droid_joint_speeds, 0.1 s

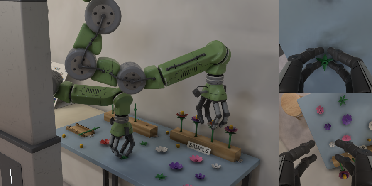R joints 44 -26 85 52 123 144 10, 360 -469 1014, 0 0 -100, 37 93 0, 43, tips 18 -30 147, 18 29 146, -18 29 146, -18 -29 146. L joints -56 -19 46 59 147 105 5, 283 -98 797, 0 0 -100, 95 -31 0, 6, tips 18 11 146, 18 -11 145, -18 -17 147, -18 15 147. Torso joints 808. Base. Camera -666 -940 1453, 75 59 -29, 62 -78 1

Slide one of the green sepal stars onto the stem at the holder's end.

[0.00, 0.00, 0.00, 0.00, 0.00, 0.00, 0.00, 0.66, 0.000, 0.000, 0.000, 0.000, 0.000, 0.000, 0.000, 0.000, 0.000, 0.000, 0.000, 0.000, 0.05, -0.15, 0.21, 0.16, -0.15, 0.31, 0.11, 0.96, 0.000, 0.016, 0.005, 0.000, -0.019, 0.011, 0.000, -0.014, 0.010, 0.000, 0.029, 0.009, 0.001, 0.000, 0.000, 0.00]
